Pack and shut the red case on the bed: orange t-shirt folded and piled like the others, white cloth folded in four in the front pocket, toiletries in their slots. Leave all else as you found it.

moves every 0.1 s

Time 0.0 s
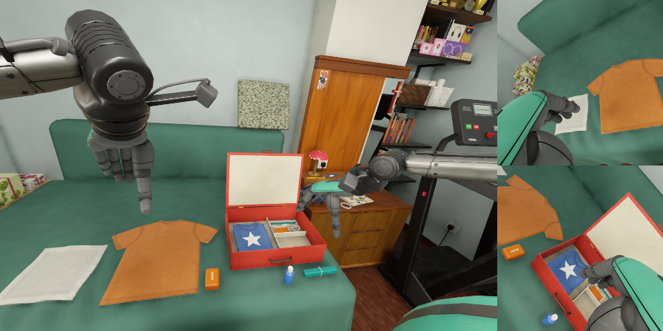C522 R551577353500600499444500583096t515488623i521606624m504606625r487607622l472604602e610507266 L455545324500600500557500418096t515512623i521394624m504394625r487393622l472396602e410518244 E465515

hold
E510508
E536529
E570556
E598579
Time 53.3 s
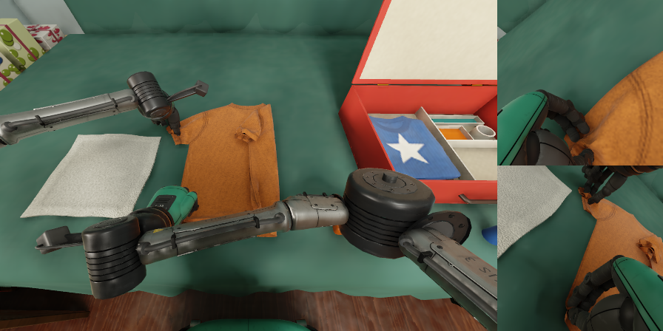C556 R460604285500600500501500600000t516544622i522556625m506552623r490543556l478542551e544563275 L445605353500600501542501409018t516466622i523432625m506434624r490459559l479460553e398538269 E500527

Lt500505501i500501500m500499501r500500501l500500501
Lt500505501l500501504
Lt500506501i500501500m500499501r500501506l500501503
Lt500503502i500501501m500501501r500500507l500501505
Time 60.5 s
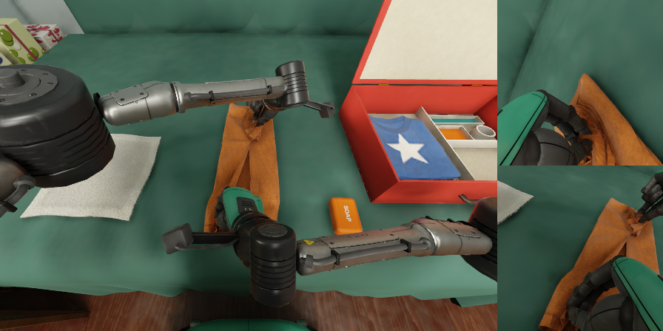C556 R485601284463593500502500600000t516544622i523556625m506553623r490543556l478542551e587565264 L506598353462593503491499400000t519454622i523440626m506448623r490457556l478458551e449534285 E500527

R502503500500500502500 L505510499500503501500
R501502500 L503506499
hold
hold
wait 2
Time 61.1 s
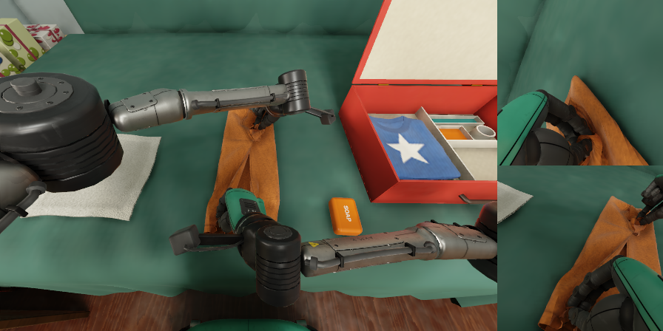C556 R485602284461592500502500600000t516544622i523556625m506553623r490543556l478542551e589565263 L508601353462592504488499401000t519454622i523440626m506448623r490457556l478458551e450536285 E500527

Rt502520491i499487495m499492496r500499502l500499501 L500500500500500501500t500482491i498515494m499508496r500501502l500501501
R500500499t500504498i500496498m500500499r500499504l501499503 Lt497499499i499507498m500499500r500501504l501502503
Rt498492502i500502500m500506502r500497507l501498507 Lt496510502i500502499m500494501r500502508l501502507
Rt498490502i500503500m500507502r500498507l500499504 Lt496512503i500501500m500492502
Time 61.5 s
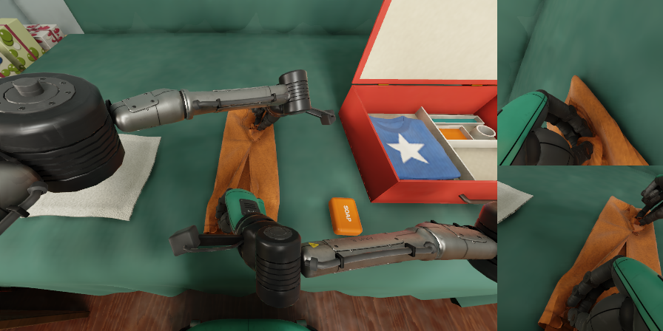C556 R485602283461592500502500600001t516540623i523557625m506556625r490540562l479540556e589565263 L508601353461592503488499401001t517459623i524442625m506445624r490459562l479461556e451536285 E500527

Rt498490502i500503500m500506502r500499505 L500499500t496512502m500493502
Rm500503500l500500502 Lt498508501i500498500m500493502r500500502l500500502
R500499499t500496500i500503500m500503500r500500502 Lt500505500i500497500m501493501r500500502
Lt500502500i500497500m501494501
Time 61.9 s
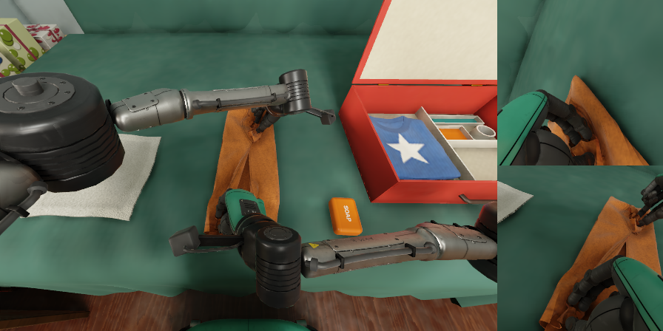C556 R485602283461592500502500600013t515533625i524560625m506561625r490540566l478540558e589565263 L508600353461592504488499401015t515468624i524440625m506437626r490460565l479461559e451536285 E500527

Rl500500501
Rt500498500i500502500m500502500 Lt500502500i500497500m500496500
R500500499t500497500i500504500m500504500 Lt500503500i500496500m500495500
Rt500497500m500503500l501499501
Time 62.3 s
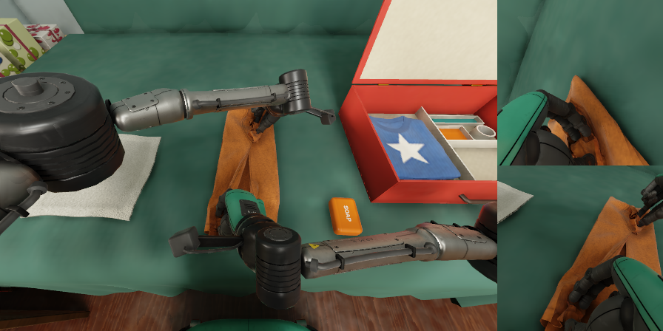C556 R485602283461592500502500600020t515529624i524564625m506565625r490540566l478540559e589565263 L508600353461592504488499401022t515471624i524435626m507431626r490460566l479461559e451536285 E500527

Lm500498500
Rt500498500i500502500m500502500 Lt500503500i500497500m499498499
R500500499t500496500i500503500m500504500 Lt500504500i500497500m499497499
hold
R500499499m500502500 Lm500500501
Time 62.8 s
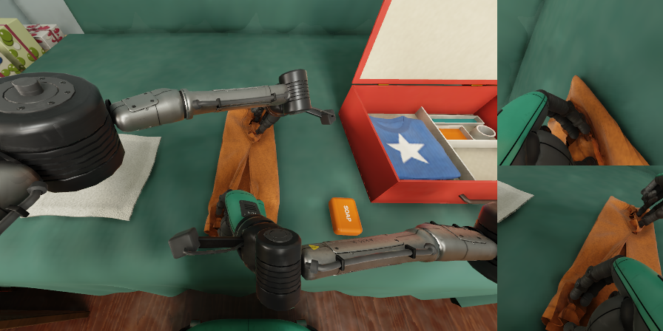C556 R485602283461592500502500600028t515525624i524568625m506568625r490540566l479539560e589566262 L508601353461592504488499401029t514474624i524432626m506428625r490460566l479461559e451536285 E500527

R500499499t500498500i500502500m500502500 Lt501504501i500497500m500500501
Rt500497500i500504500m500503500 Lt501504500i500496499
R500500499 Li500497500
Ri500502500
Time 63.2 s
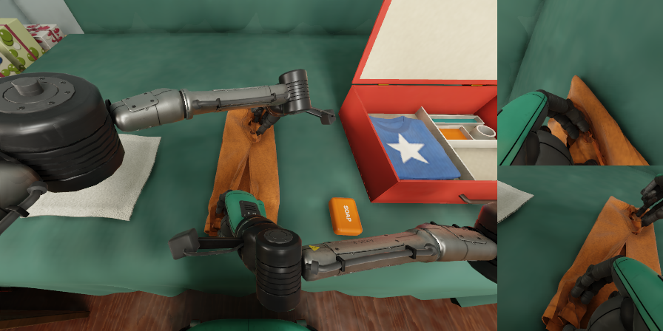C556 R485601283461592500502500600034t514523624i524572625m506571625r490540566l479539560e589566262 L508601353461592504488499401034t515478624i524428625m506429626r490460566l479461559e451536285 E500527

Rt501498500i500502500m500502500 Lt500503500i500498500m500497500
R500500499t501496500i500503500m500504500 Lt500504500i500497500m500496500
Ri500503500
Lt500503500
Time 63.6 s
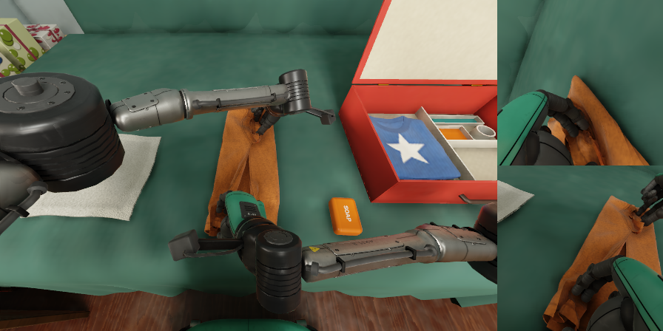C556 R485602282461592500502500600039t515520624i524574625m506574625r490540566l479539560e589566262 L508601353461592504488499401039t515480624i524426625m506426625r490460566l479461559e451536285 E500527

Rt500499500
hold
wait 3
R500493501500500499500 L501494499500500498500
R500487502500500497500 L503487499500500497500
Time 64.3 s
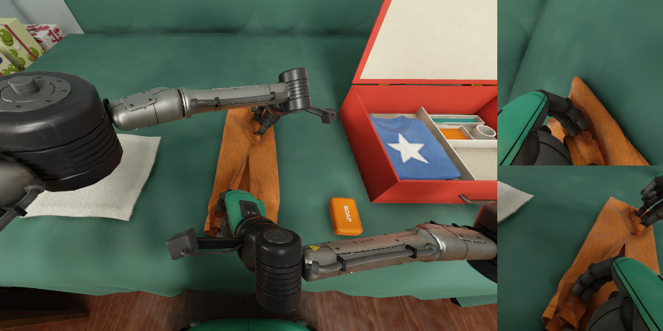C556 R485600283462592500502500600042t515518624i524575625m506575625r490540566l479539560e588566263 L508599353462593504488499401042t515482624i524425625m506425626r490460566l479461559e450535285 E500527

R501484504500500496500 L503482499501500496500
R503484505500500496500e496491510 L502482498500500496500
R505484506501500496500e497489510 L501482498500500495500
R506485506501500495500 L500483497500500495500
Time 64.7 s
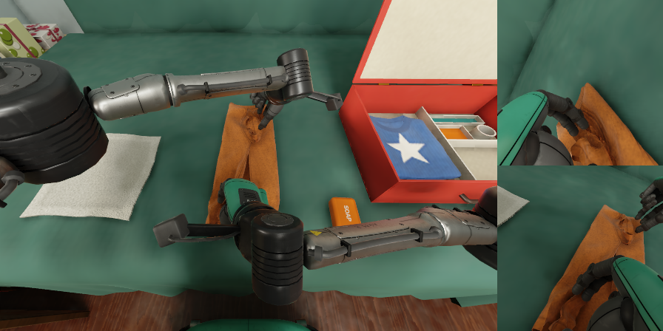C556 R487593285467595501502499600042t515518624i524575625m506575625r490540566l479539560e587562266 L509592352468595504488500401042t515482624i524425625m506425626r490460566l479461559e447532285 E500527

R508487506500499494500 L497483497500501494500
R511489507500497494500 L495485497499502494500e481491500
R516492508500493494500 L490486497499504494500
R520493508500490494500 L485487496499507494500
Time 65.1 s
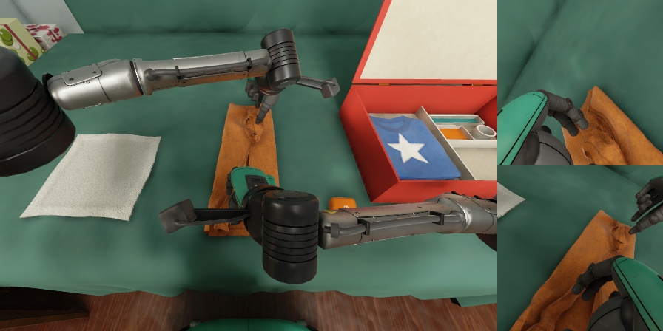C556 R493590288476597499495500600042t515518624i524575625m506575625r490540566l479539560e589558268 L506586351477597504484501401042t515482624i524425625m506425626r490460566l479461559e439529286 E500527

R524494508500488494500 L481489496499508494500
R525495508501487495500 L479491497498509495500
R524496507501487495500 L480492497498509496500
R521498506501488496500 L482494497499508496500
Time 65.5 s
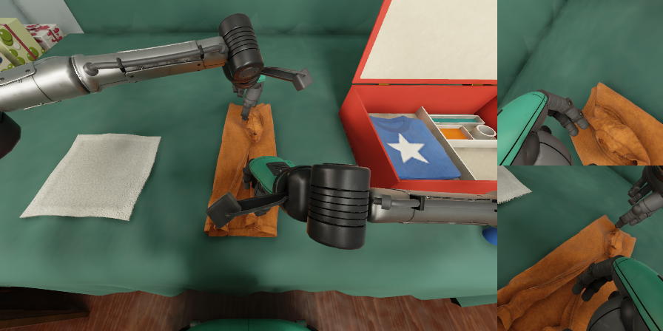C556 R502588291483599497479500598042t515518624i524575625m506575625r490540566l479539560e601551262 L499582350483599505473500404042t515482624i524425625m506425626r490460566l479461559e424529283 E500527

R513498504501492498500 L488497498499505497500
hold
R501500500
hold
